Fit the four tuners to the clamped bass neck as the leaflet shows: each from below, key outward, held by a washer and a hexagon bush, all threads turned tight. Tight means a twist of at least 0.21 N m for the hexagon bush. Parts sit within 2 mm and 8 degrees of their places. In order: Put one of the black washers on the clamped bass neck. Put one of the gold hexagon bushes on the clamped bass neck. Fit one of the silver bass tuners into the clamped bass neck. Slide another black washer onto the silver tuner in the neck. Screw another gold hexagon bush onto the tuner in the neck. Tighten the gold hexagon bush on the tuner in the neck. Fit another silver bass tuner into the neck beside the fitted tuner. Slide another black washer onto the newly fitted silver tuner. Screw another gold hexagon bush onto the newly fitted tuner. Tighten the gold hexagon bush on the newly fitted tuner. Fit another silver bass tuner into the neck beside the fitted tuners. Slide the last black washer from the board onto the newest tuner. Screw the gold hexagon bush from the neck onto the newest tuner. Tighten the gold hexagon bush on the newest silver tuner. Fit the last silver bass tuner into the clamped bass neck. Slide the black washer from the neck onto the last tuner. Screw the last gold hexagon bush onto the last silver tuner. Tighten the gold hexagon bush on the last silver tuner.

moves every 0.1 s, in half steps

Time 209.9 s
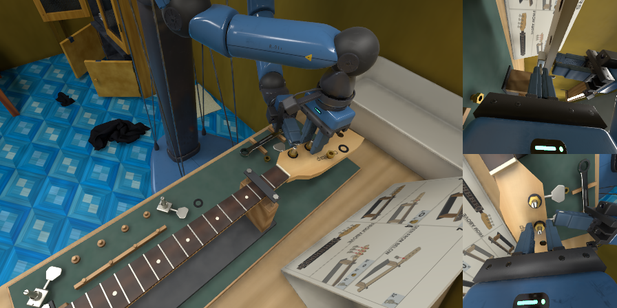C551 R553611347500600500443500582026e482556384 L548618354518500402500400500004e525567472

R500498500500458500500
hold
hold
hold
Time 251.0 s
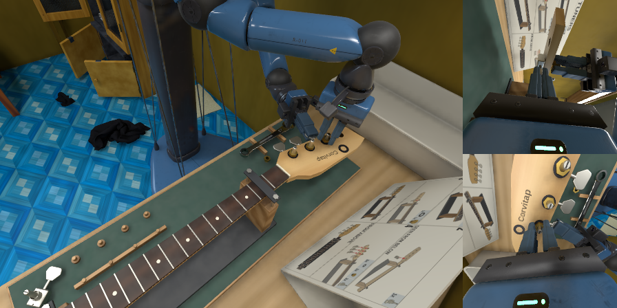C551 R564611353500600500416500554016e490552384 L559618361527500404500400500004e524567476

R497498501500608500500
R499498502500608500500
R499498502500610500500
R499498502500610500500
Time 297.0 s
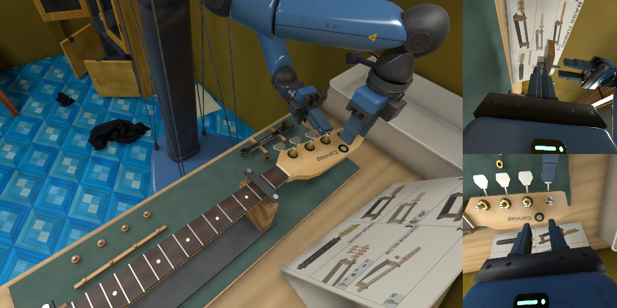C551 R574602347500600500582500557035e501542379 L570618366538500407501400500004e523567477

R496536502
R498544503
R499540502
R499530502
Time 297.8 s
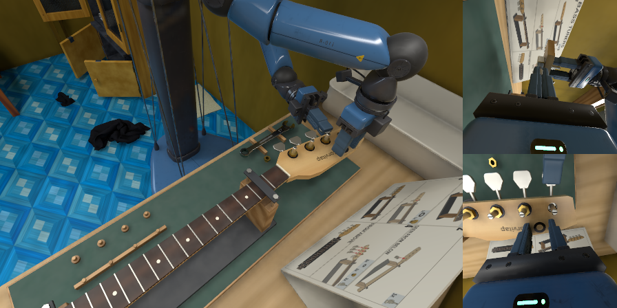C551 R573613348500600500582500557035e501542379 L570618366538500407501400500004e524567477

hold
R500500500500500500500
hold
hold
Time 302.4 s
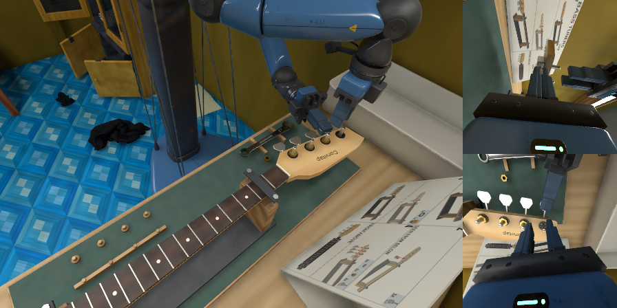C551 R569603361499600502565500576027e495549386 L570618366538500407501400500004e523567477

R446498524503430507500
R439500526503422507500
R439500526503418507500
R440502525502418508500
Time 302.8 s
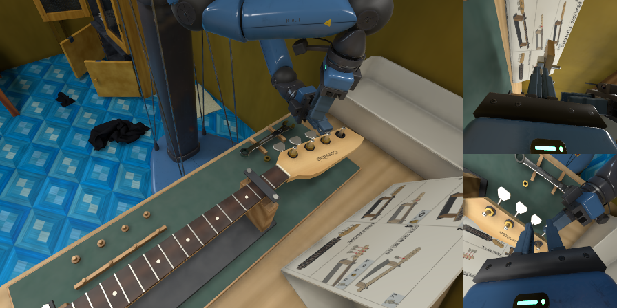C551 R556603367493600501510500599027e486555390 L570618366538500407501400500004e523567477

R442506521500418507500
R448516516497418508500
R453526509497418508500
R460536502497418508500
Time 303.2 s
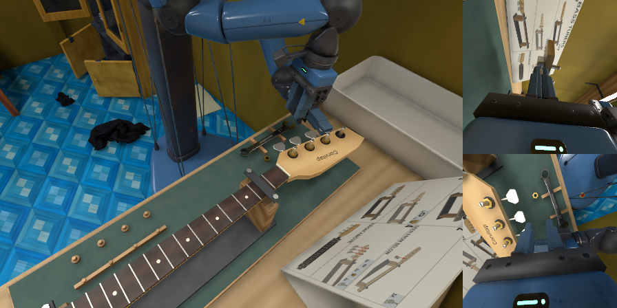C551 R545607370489599493450500587027e476560395 L570618366538500407501400500004e524567477

R466546497496418507500
R471554490494418506500
R476560486495418504500
R477562484493418503500
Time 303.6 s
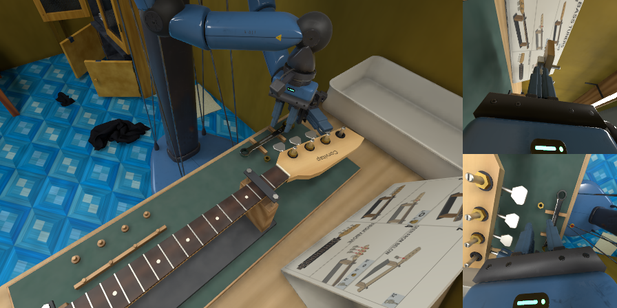C551 R539618368492598485412500548027e467564398 L570618366538500407501400500004e523567477

R477562484492420502500
R480558487493424500500
R483552489494432501500
R486538493496450499500
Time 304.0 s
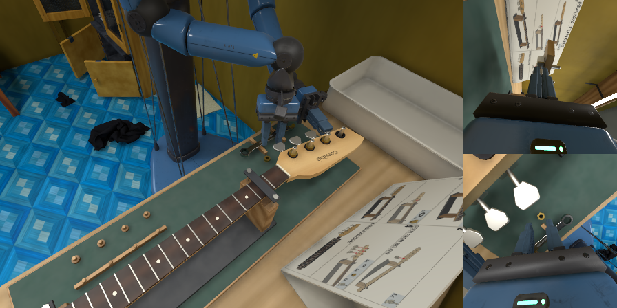C551 R535632365502597478401499488027e458566400 L570618366538500407501400500004e523567477

R491524496497470498500
R497510498498486499500
hold
hold
R500500500500500500500
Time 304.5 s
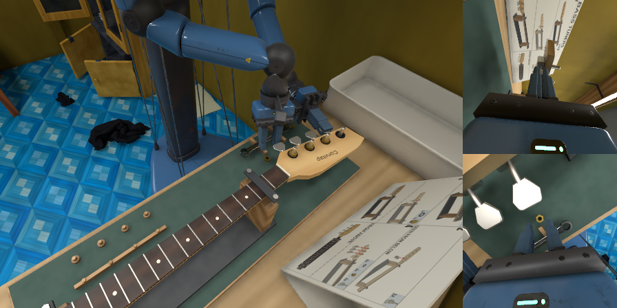C551 R534634364505597477402500479027e455566400 L570618366538500407501400500004e523567477

hold
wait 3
R501512498500502500500
R501526496500504500500
R501536491500504500500
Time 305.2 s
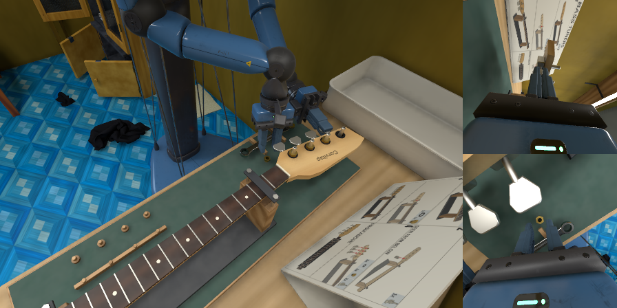C551 R534637364504597477402500480027e456566400 L570618366538500407501400500004e524567477

R501538491500504500500
R503530492
R501520496
hold
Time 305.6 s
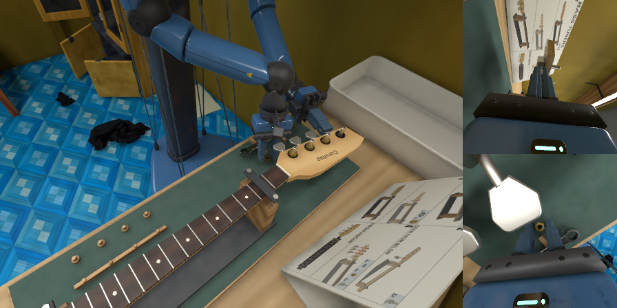C551 R534644362504597477402500482027e459566399 L570618366538500407501400500004e523567477

hold
R500500500498500499473
hold
hold
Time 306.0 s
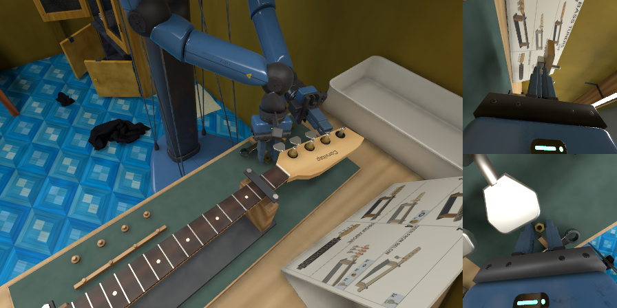C551 R534644362504597476402500482022e458566399 L570618366538500407501400500004e523567477

hold
hold
hold
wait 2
R498478506
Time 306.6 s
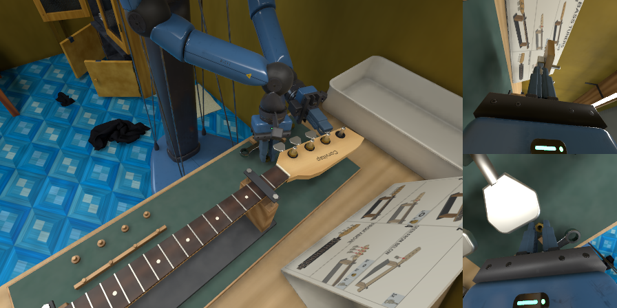C551 R534644362504597476402500482016e458566399 L570618366538500407501400500004e523567477

R498456511
R498432511
R499414509
R504410505
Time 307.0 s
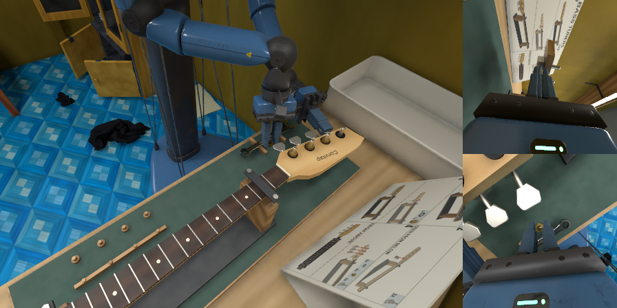C551 R534630364505597476402500482016e455566401 L570618366538500407501400500004e524567477

R512414501502500501500
R530426498
R548440496
R570450492
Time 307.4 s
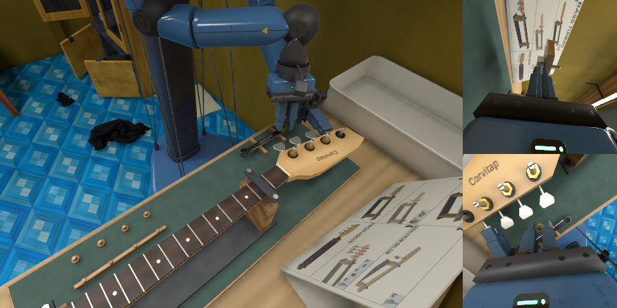C551 R542613364505597477402500482016e461565399 L570618366538500407501400500004e523567477

R588454492
R595456492
R597454493
R591456494
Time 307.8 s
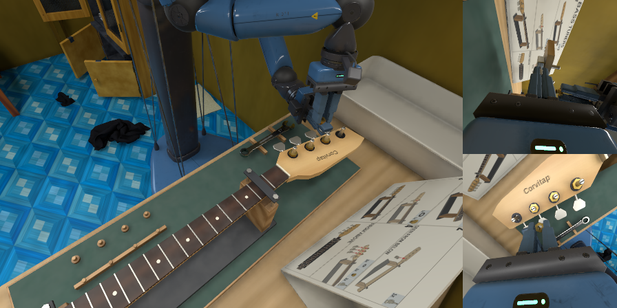C551 R563603361504597477402500482016e481558395 L570618366538500407501400500004e523567477

R581462494
R558472496
R537480499
R517490500
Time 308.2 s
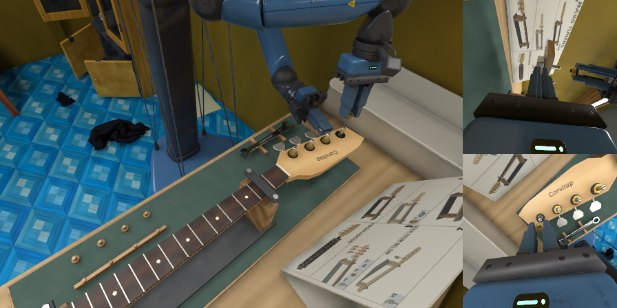C551 R575598361504597477402500482016e494551392 L570618366538500407501400500004e523567477

hold
hold
hold
hold
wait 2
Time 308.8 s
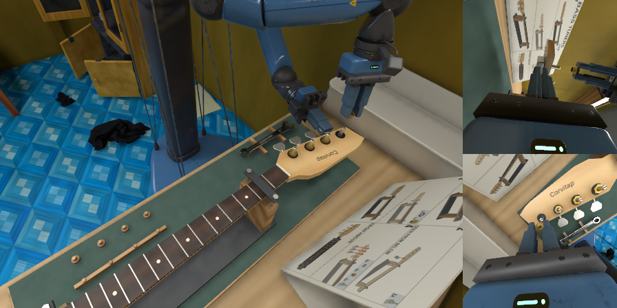C551 R575598361504597477402500482016e495550392 L570618366538500407501400500004e523567477

hold
R497514493
R496530488
R497532491
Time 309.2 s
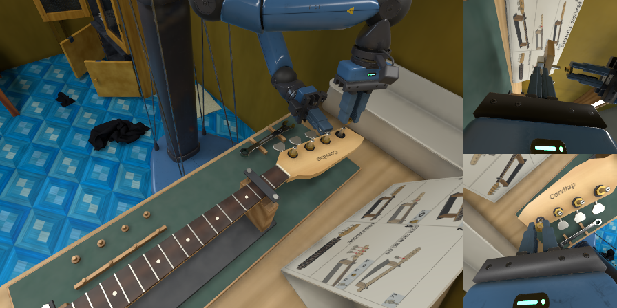C551 R574602359504597477402500482016e494551392 L570618366538500407501400500004e523567477

R499524497
R500518500
R500512500
R500506500
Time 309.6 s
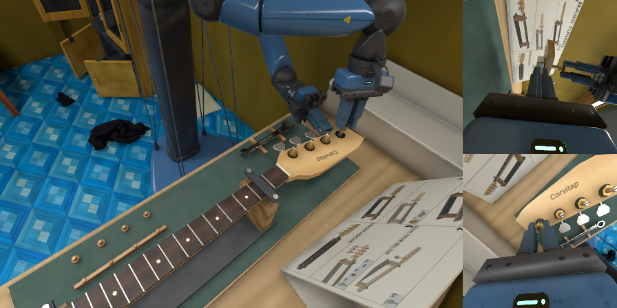C551 R574605359504597477402500482016e494551391 L570618366538500407501400500004e523567477

hold
hold
hold
R500512500
R500524500
